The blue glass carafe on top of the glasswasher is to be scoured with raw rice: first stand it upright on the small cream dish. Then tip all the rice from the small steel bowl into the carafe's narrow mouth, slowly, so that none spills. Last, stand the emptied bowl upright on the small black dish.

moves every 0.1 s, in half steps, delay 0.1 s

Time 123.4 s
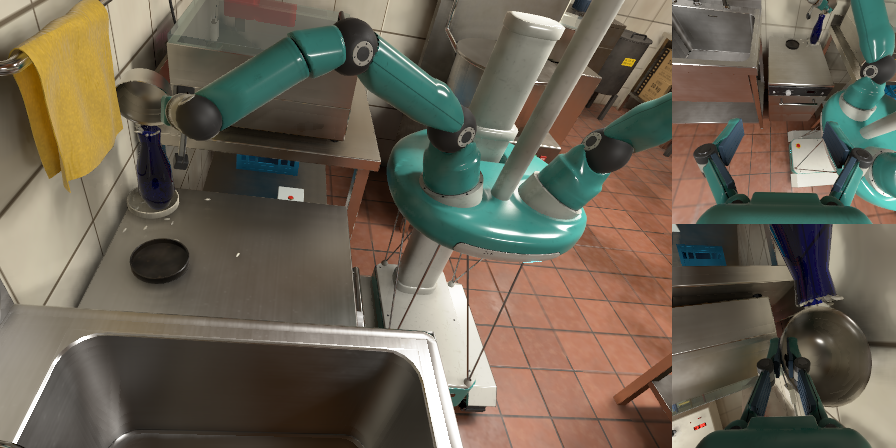C541 R431613451455540580411483459007e515562437 L656571369416554507503492600096e708531436

R500498497506500501500
hold
hold
hold
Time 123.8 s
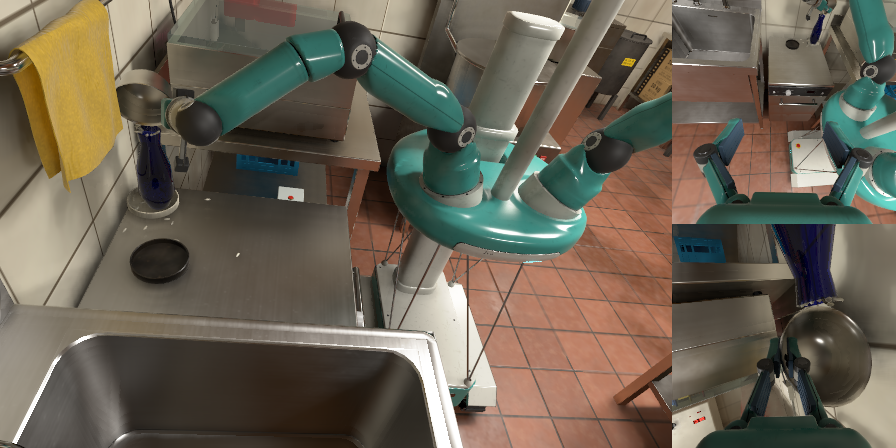C541 R431613450455538581411484458007e515563436 L656571369416554507503492600096e708531436

hold
hold
R502496509496500501500
R502496516491498505500
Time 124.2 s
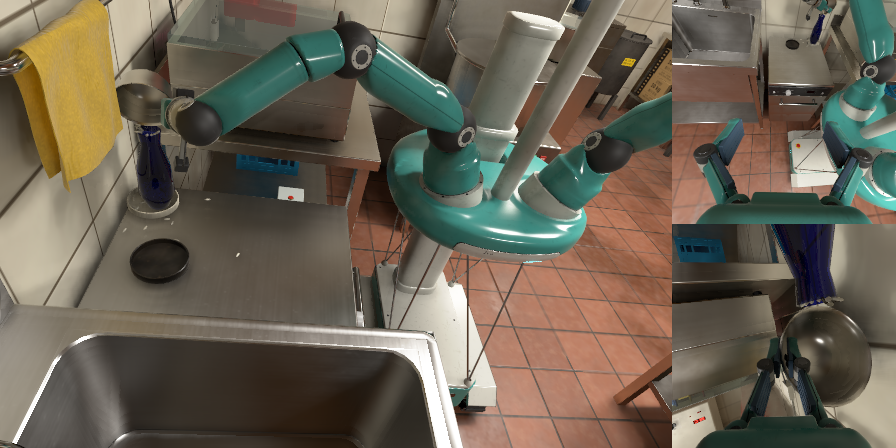C541 R431613450455538581411484458007e515562437 L656571369416554507503492600096e708531436

R504496528482496509500
R504496535473494514500
R507494535468496517500
R507494528466498519500
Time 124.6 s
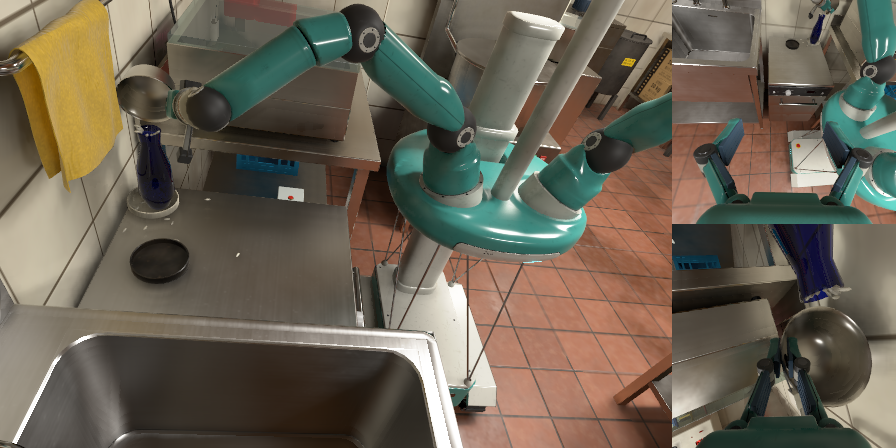C541 R432613456450546573414471459007e520552444 L656571369416554507503492600096e708531436

R505496503468500520500
R504498479469500522500
R504500456470502523500
R504500444469502522500
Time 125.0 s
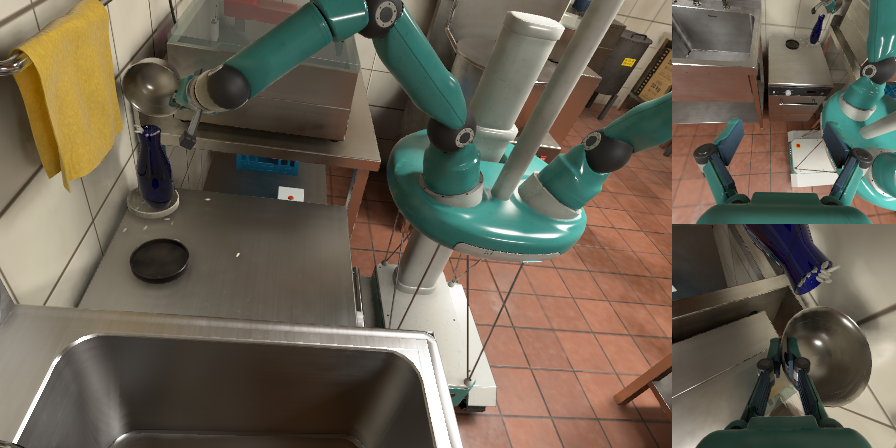C541 R433612455442554561420449468007e524546447 L656571369416554507503492600096e708531436

R505500438470502521500
R505500438469502522500
R503500439468502520500
R503498439466502519500
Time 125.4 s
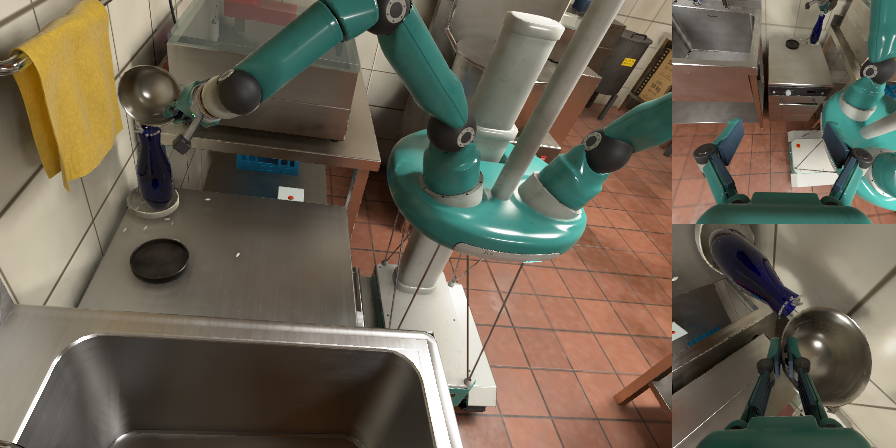C541 R434613442434556549429431484007e527544445 L656571369416554507503492600096e708531436

R503498439465502517500
R504500441467504516500
R504500441465504514500
R504502441465504514500
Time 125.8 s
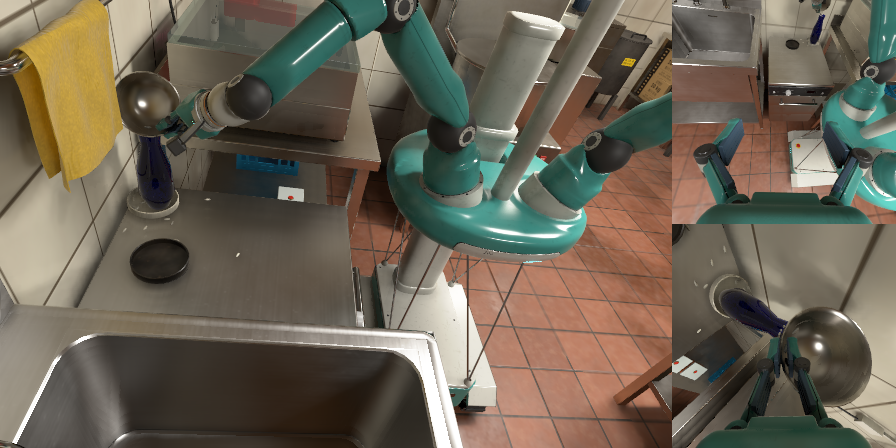C541 R435613429428559537438421504007e528543444 L656571369416554507503492600096e708531436

R504502441464506513500
R504506444463506511500
R503510445465506510500
R505516448465508507500
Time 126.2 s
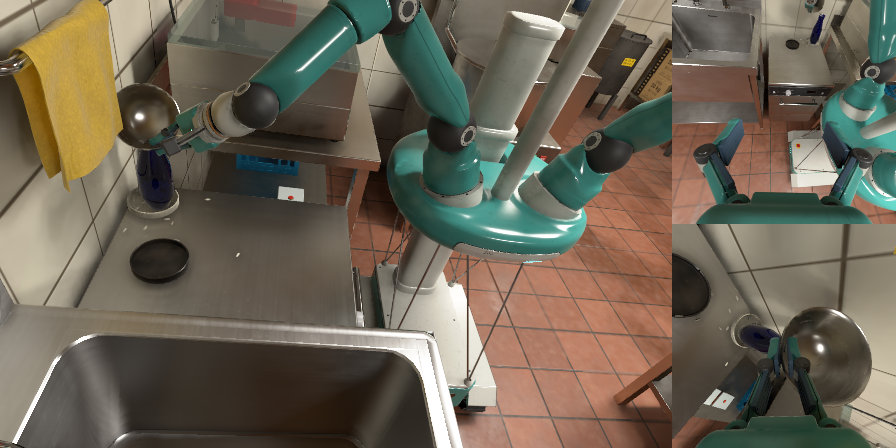C541 R436615416424560524446421528007e528544441 L656571369416554507503492600096e708531436

R505520448464510506500
R503526452462510504500
R503534455464512503500
R504538459464512500500
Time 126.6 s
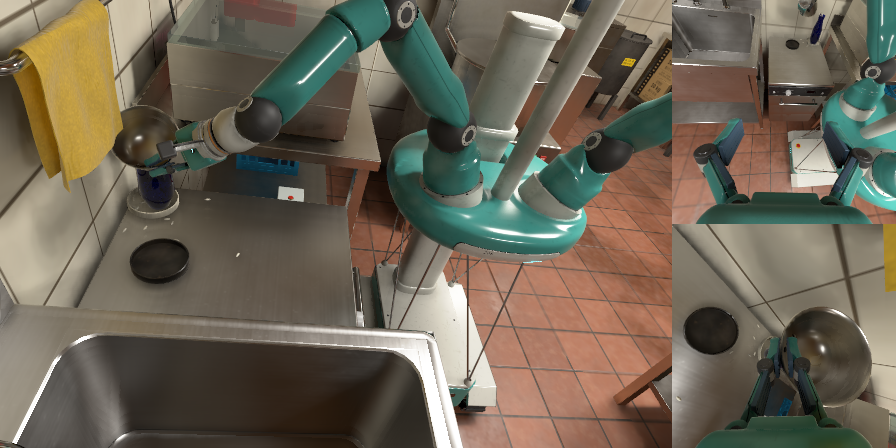C541 R437620405423563513452430553007e527546438 L656571369416554507503492600096e708531436

R505546461465514497500
R504550464465514497500
R504554466466516496500
R503556468466518496500
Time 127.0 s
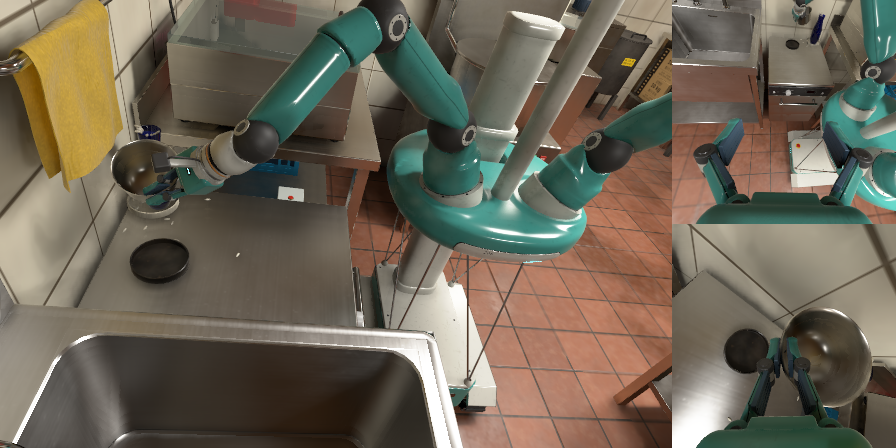C541 R438631397425566504458447574007e524552434 L656571369416554507503492600096e708531436

R502556470468518495500
R502556470467516493500
R502556473469516493500
R503558478475514494500
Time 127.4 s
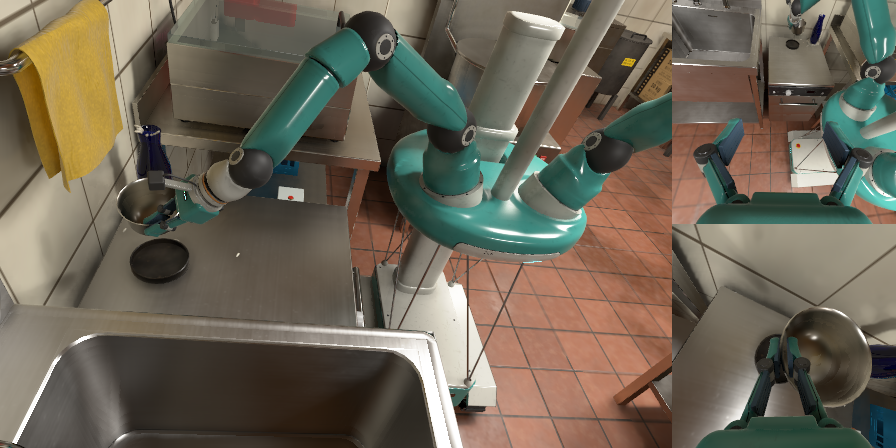C541 R438644390429570497466469589007e520559430 L656571369416554507503492600096e708531436

R502552486485510497500
R501538494
R501518502
R501502502
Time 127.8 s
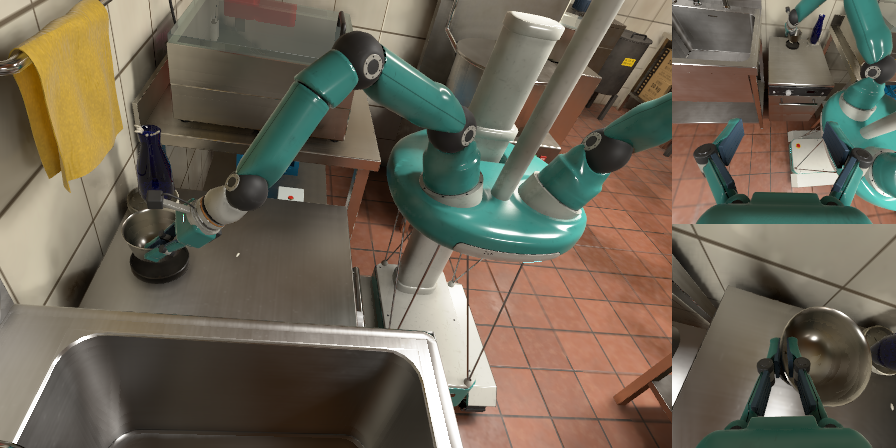C541 R438654387430571495471478593007e517565428 L656571369416554507503492600096e708531436

hold
hold
hold
hold
